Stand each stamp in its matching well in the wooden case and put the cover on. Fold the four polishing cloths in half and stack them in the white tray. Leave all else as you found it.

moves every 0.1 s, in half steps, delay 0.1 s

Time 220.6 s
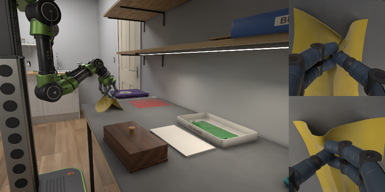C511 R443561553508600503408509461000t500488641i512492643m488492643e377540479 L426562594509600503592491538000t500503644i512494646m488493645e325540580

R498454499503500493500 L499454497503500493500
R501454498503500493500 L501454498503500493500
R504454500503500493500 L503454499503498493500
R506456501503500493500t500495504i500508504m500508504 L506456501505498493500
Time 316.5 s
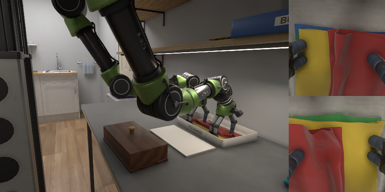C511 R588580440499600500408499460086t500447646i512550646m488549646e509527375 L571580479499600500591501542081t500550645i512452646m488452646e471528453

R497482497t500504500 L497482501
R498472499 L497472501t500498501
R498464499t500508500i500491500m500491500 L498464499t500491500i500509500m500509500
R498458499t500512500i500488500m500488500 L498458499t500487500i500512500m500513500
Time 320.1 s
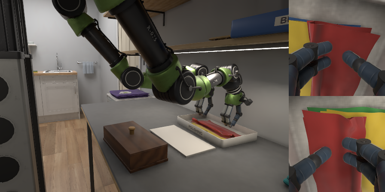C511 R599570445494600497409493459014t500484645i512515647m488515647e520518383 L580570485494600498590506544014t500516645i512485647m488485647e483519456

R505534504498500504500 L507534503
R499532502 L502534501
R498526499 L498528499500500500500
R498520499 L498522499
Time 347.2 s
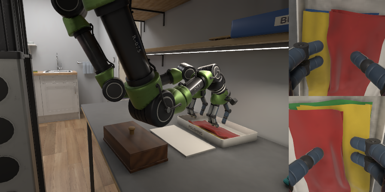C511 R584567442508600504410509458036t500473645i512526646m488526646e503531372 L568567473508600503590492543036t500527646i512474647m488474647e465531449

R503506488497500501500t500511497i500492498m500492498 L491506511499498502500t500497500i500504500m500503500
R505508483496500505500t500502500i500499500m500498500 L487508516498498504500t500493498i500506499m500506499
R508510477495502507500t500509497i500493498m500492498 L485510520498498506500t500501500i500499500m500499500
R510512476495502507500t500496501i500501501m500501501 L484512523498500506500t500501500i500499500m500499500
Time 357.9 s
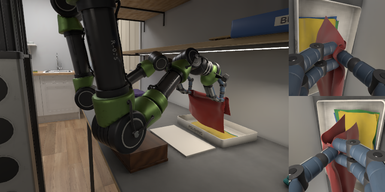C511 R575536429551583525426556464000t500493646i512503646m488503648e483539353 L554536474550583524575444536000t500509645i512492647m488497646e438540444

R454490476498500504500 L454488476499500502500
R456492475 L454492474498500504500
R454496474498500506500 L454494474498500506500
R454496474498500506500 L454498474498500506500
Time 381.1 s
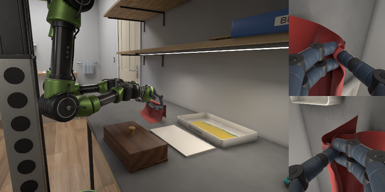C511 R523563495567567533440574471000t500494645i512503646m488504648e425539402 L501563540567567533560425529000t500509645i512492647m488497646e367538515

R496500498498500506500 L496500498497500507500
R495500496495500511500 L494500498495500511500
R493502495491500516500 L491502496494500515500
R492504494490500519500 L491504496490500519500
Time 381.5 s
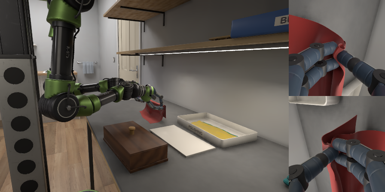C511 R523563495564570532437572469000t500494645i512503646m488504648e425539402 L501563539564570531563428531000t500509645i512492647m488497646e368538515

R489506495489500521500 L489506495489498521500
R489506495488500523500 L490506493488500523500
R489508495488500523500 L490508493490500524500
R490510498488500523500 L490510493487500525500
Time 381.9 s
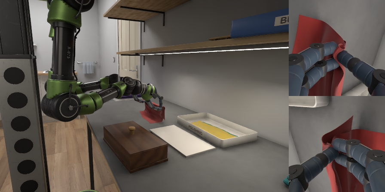C511 R521564494555579527429561465000t500494646i512503646m488504648e426539404 L499564539555579527571438535000t500509645i512492647m488497646e370539515

R490512498488498523500 L492510494488500523500
R490512498490500524500 L493512495488500523500
R493514497490500524500 L493516497490500524500
R495516496490500524500 L494516498490500524500
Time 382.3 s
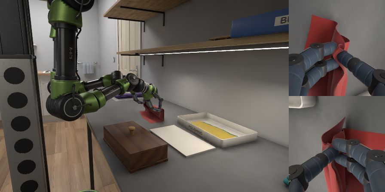C511 R519567494543588521421548461000t500494646i512503646m488504648e429540408 L498567538543588521579453539000t500509645i512492647m488497646e375540515

R495518496488500523500 L494516498488500523500
R494514498489500521500 L494514498489500521500
R494512498490500518500 L495512496490500518500
R496508498495500513500 L496510498495500513500
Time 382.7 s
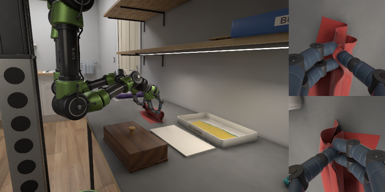C511 R519570493532594515416535459000t500494646i512503646m488504648e432540412 L497570537531594516584465542000t500509645i512492647m488497646e380540515

R496506498496500509500 L496506498496500509500
hold
hold
L498500499
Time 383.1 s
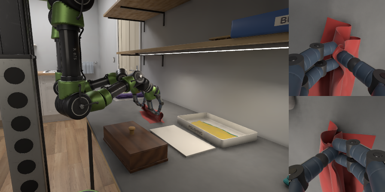C511 R518571493528595514415531458000t500494646i512503646m488504648e433540413 L496571537527595514585469542000t500509645i512492647m488497646e382540515

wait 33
R504500502 L502498501
R507498503499500502500 L506498502499500502500
R517498507498500504500 L513498505498500504500
R521496511498500506500 L518496508498500506500
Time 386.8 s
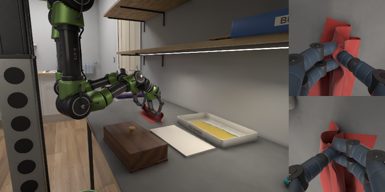C511 R519571494527595514414530458000t500494646i512503646m488504648e434540415 L497571538527595514586470542000t500509645i512492647m488497646e383540515

R529496514496500505500 L524496510498500506500
R532496516498500506500 L525496513496500505500
R534496517496500505500 L525496513496500505500
R532496516497500507500 L525496513496500505500
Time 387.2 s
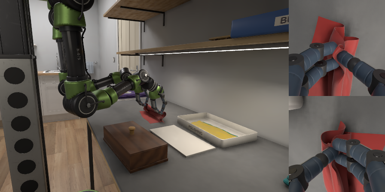C511 R525571496524596512414527458000t500494646i512503646m488504648e439540420 L501571540524596512586474543000t500509645i512492647m488497646e389540516

R532498518497500507500 L526496511497500507500
R532498516497500507500 L528498512497500507500
R534500517498500506500 L528500512497500507500
R534502517495500507500 L527504514497500507500
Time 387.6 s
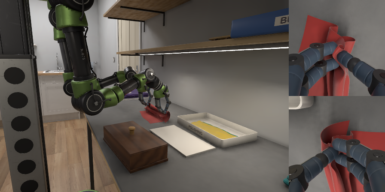C511 R530571499520598510412522457000t500493646i512503646m488503648e445539426 L506571542520598510587478543000t500509645i512492647m488497646e396540517

R534504517497500507500 L525504513497500507500
R533504519497500507500 L526506511497500507500
R532508516497500507500 L524508510497500507500
R531510515497500507500 L526508511498500506500
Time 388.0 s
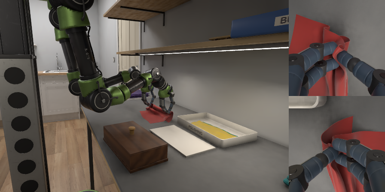C511 R536572502516598508412518457000t500493646i512503646m488503648e451538431 L510572544515598508588483544000t500509645i512492647m488497646e403539518

R531510515497500507500 L526510511498500506500
R531510515498500506500 L526510511497500507500
R532512516496500505500 L524512510495500507500
R532510516498500506500 L524510510495500507500
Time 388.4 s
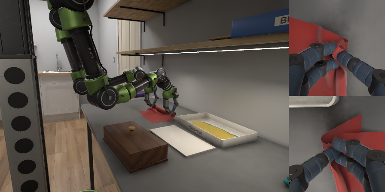C511 R541574505512599506411513456000t500493646i512503646m488503648e456536436 L515574545512599506589487544000t500509645i512492647m488497646e409538519

R529510514498500506500 L520510509498500506500
R523508512498500506500 L517508507498500506500
R516506509 L514506504
R511504505498500504500 L507504503
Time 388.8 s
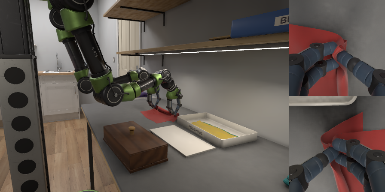C511 R545576507509600504411510456000t500493646i512503646m488503648e461534439 L518576547508600504589491544000t500509645i512492647m488497646e414536521

L504502502
hold
L500498500500500500500
R498498499
hold
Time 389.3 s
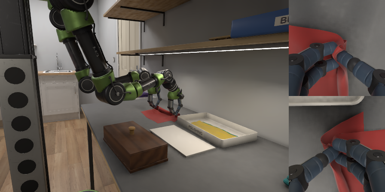C511 R546576507508600504411509456000t500493646i512503646m488503648e462533440 L519576547508600504589491544000t500509645i512492647m488497646e414536521

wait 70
Rt500524486i500483491m500479489 Lt500478488i500520490m500515492
Rt500512492i500495496m500491494 Lt500489493i500509494m500504496
Rt500490499i500512500m500510498 Lt500509499i500490498m500485500
Rt500479500i500527501m500527500 Lt500522501i500479500m500475501
Rt500475501i500527501m500525500 Lt500524502i500478500m500473502
Rt500480501m500521500
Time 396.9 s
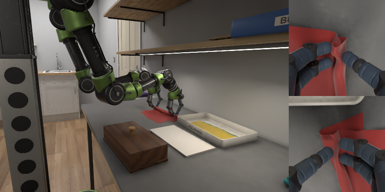C511 R546576507508600504411509456028t500477645i512522647m488522647e462533440 L519576547508600504589491544031t500525645i512477647m488478646e414536521

Rt500491500i500509500m500509499 Lt500507500i500493500m500491500
Ri500503500 Lm500497500
Rm500501500 L498496499499500502500
R498496499498502506500 L498496499497502507500
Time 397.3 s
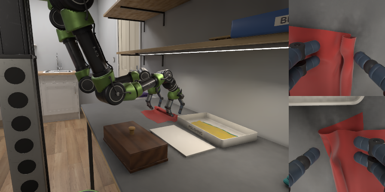C511 R546576507508600504411509456046t500468645i512531647m488531646e462533440 L519576547508600504589491544046t500532645i512469647m488469647e415536521

R500494500494502508500 L500494500495502511500
R500488500 L500490500496502509500
R500484500 L500484500
R498476499499500502500 L498476499
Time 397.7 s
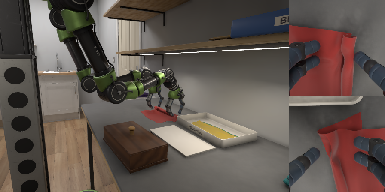C511 R546575507504600501410504457046t500468645i512531647m488531646e464532442 L519575547503600502590497543046t500532645i512469647m488469647e418535522

R496470498 L496470498
R498464499 L496466498
R498464499 L499464497
R494470498 L497470497
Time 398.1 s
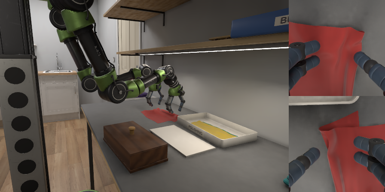C511 R546570507503600501410504457046t500468645i512531647m488531646e465532443 L519570547503600502590497543046t500532645i512469647m488469647e418534522

R489480495 L494480498
R481486494 L489484495
R475486492 L483486493
R467486490 L480486491
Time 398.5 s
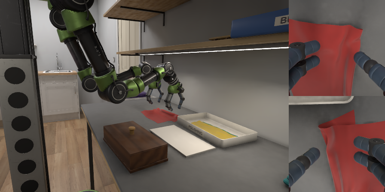C511 R544567507504600501410504457046t500468645i512531647m488531646e464532442 L517567547503600502590497543046t500532645i512469647m488469647e418535522

R463488489 L476490490
R461494490 L476496490499500502500
R462500488 L477502488
R462506488499500502500 L477510488498500504500
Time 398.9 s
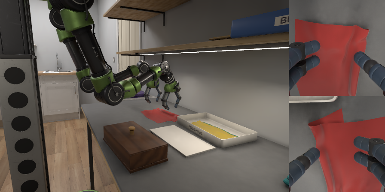C511 R539566505504600501410504457046t500468645i512531647m488531646e461534440 L514566545503600501590497543046t500532645i512469647m488469647e416535521

R464510487498502504500 L478514491
R466516488 L480516491498502504500
R466518488498502504500 L480516491
R465520490498500504500 L480518491
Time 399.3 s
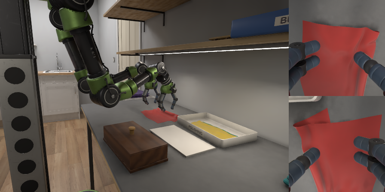C511 R533568503502600501410502457046t500468645i512531647m488531646e456536437 L511569544501600501590499543046t500532645i512469647m488469647e412537520

R468520489498500504500 L480518491499500502500
R472518490 L482516492499500502500
R476516490499500502500 L485512494
R481512494499500502500 L489510495499500502500
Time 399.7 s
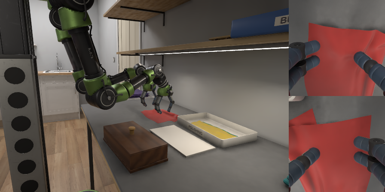C511 R528571501500600500410500457046t500468645i512531647m488531646e453537434 L508571542500600500590500543046t500532645i512469647m488469647e410537520

R486506496 L493506497
hold
hold
hold
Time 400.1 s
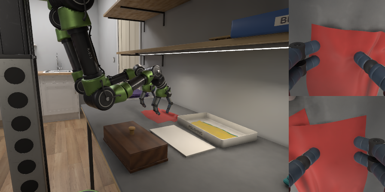C511 R526572501500600500410500457046t500468645i512531647m488531646e452537434 L507572542499600500590501543046t500532645i512469647m488469647e409537519

R498500499
R496504498 L498502499
R496508498 L498506499
R497514497 L496514498
R495520496500502500500 L497520497
R494526498 L497526497500502500500
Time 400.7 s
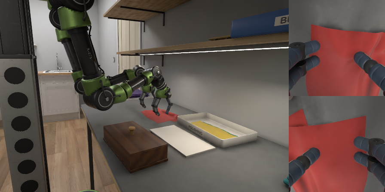C511 R526574501500600499410499457046t500468645i512531647m488531646e452537433 L507574542499600500590501543046t500532645i512469647m488469647e409538519

R494528498 L497530497
R494528498 L497528497
R494524498 L496524498
R494518498 L498518499
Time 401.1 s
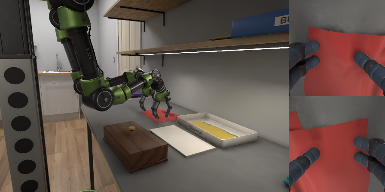C511 R525579501499600499409499458046t500468645i512531647m488531646e451538432 L507579542499600500591501542046t500532645i512469647m488469647e408538519

R496512498 L498512499
hold
hold
hold
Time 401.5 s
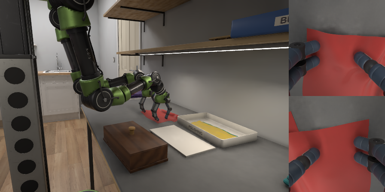C511 R525581500500600499409499458046t500468645i512531647m488531646e450538432 L507581542499600500591501542046t500532645i512469647m488469647e407538519

hold
R498500499 L498500499
R498502499 L498502499
R498504499 L498504499
R498506499 L498504499
R498506499 L498504499
R498506499 L499504497
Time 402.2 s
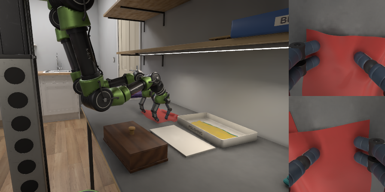C511 R525582500500600500409499458045t500468645i512531647m488531646e450538432 L506582542499600500591501542046t500532645i512469647m488469647e407538519

R498508499 L498506499
R498506499 L498504499499500502500
Lt500499500
hold
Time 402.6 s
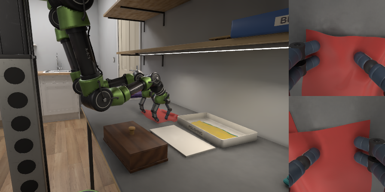C511 R525582500500600500409500458046t500468645i512531646m488531646e450538432 L506582542499600500591501542046t500532645i512469647m488469647e407538519

Ri500499500
hold
Rt500500501 Lt500500501
Ri500499501m500500501
hold
Rm500499501 L498504499500500500500
R498504499 L498504499501500498500
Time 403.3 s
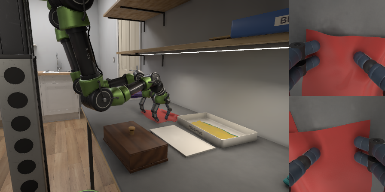C511 R525582500500600500409500458045t500469646i512531647m488531647e450538432 L507582542499600500591501542045t500531646i512469647m488469647e407538519

Ri500499500
L496504498501500498500
hold
Rm500499500
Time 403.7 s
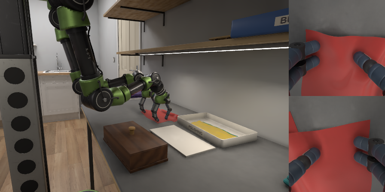C511 R525582501500600500409500458045t500469646i512531647m488531647e450538432 L507582542501600501591499542045t500531646i512470647m488469647e406538519

R496504498
Rt500499500
Rm500499499
Ri500499499
Rm500500499 Lt500500499
Rm500501500
Ri500501500
R498502499t500500499
hold
R498504499 Li500499500
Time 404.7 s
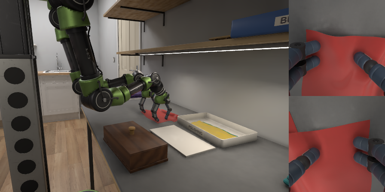C511 R525582500500600500409500458045t500468645i512530646m488530646e450538431 L506582542500600501591499542045t500532645i512470646m488470646e406538519

R498504499500500500500 L498504499499500502500
Rt500500501 Lt500500501
Rt500504501i500496501m500496501 Lt500496500i500504500m500505500
L498502499
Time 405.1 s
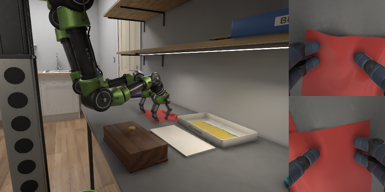C511 R525582500500600500409500458045t500468645i512530646m488530646e450538431 L507582542500600500591500542044t500531645i512470646m488470647e406538519

Rt500505500m500495500 Lt500495500
Rt500505500i500494500m500494500 L498504499i500504500m500505500
Rt500505500m500494500 Lt500496500i500504500m500505500
Rt500505500i500494500m500495500 Lt500496500i500504500m500505500
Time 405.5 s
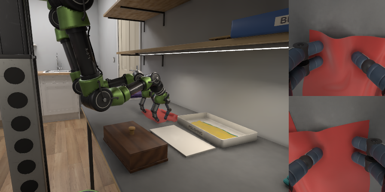C511 R525582500500600500409500458036t500473646i512527647m488525647e450538432 L507582542500600500591500542036t500528645i512475646m488475647e406538519

R499504497t500505500i500494500m500494500 Lt500496500i500504500m500505500
R499504497t500505500i500494500m500494500 Lt500495500i500504500m500505500
Rt500505500i500494500m500494500 Li500504500m500505500
Rt500505500i500494500m500494500 Lt500495500i500504500m500505500
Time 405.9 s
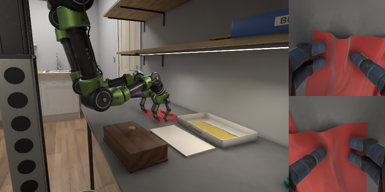C511 R525582500500600500409500458026t500478646i512522647m488521647e450538431 L507582542500600501591499542028t500525645i512480646m488480647e406538519

Rt500506500i500494500m500494500 Lt500495500i500504500m500505500
Rt500506500i500493500m500494500 Lt500495500i500504500m500505500
Rt500506500m500494500 Lt500495500i500504500m500505500
Rt500506499i500493499m500493499 Lt500495500i500504500m500505500
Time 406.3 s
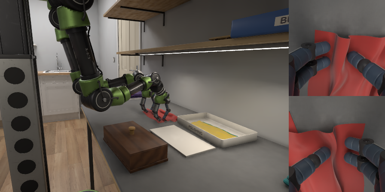C511 R525582500500600500409500458015t500485646i512518647m488515647e450538431 L507582542500600501591499542020t500522646i512484646m488486647e406538519

R500502500t500506499i500493499m500493499 Lt500499500i500504500m500505500
Rt500505500i500493500m500494500 Li500504500m500505500
R498504499t500505500i500494500m500494500 Lt500501500i500504500m500505500
R498504499i500494500m500495500 Li500504500m500505500
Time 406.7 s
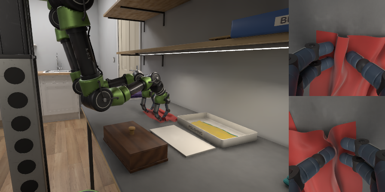C511 R525582500500600500409500458004t500490645i512513647m488509647e450538432 L507582542500600501591499542015t500521646i512488646m488491647e406538519

Rt500505500i500499499m500494499 Li500504500m500506500
Rt500505500m500494499 Li500504500m500506500
Rt500505500m500494499 Li500504500m500506500
Rt500504498i500496499m500495498 Li500504500
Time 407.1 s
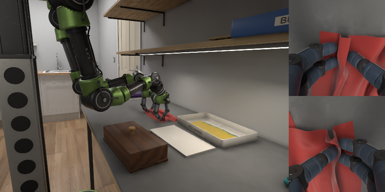C511 R525581500500600500409500458000t500494646i512512647m488507648e450538431 L507582542500600501591500542010t500522646i512493646m488496647e406538519

R498504499t500513493i500488496m500487494 Li500505500
Rt500521487i500481492m500481490 L498504499i500505500
Rt500523486i500482492m500479489 Li500505500
Ri500483492 Lt500494498i500503498m500505497
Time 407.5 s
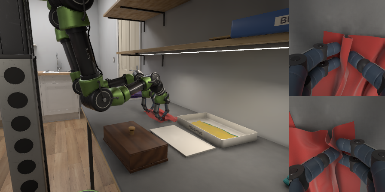C511 R525582500500600500409500458000t500496645i512507646m488506647e450538431 L507582542500600500591500542007t500522646i512498647m488499647e406538519

Lt500485495i500509495m500512494
R499504497 Lt500477490i500514491m500518490
Lt500477489i500515491m500517490
Lt500480491
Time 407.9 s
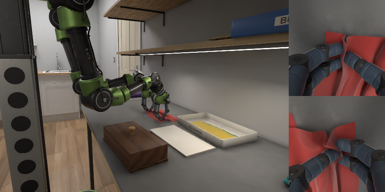C511 R525582500500600500409500458000t500496645i512507645m488506647e450538431 L507582542500600500591500542000t500517644i512500645m488502645e406538519

L498502499
hold
L498504499
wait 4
R498506499
hold
hold
R499502497 L498500499
R499496497 L498494499
R499488497 L498486499
R499478497 L498476499
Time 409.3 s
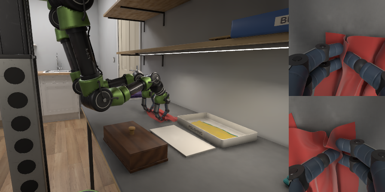C511 R525582500500600500409500458000t500496645i512507645m488506647e450538431 L507582542500600500591500542000t500516643i512500645m488502645e406538519

R500468500502500496500 L498468499502500496500
R502462501502500494500 L498464499502500494500
R504462502504500491500 L498464499504500491500
R504462500505502489500 L498462499505500489500
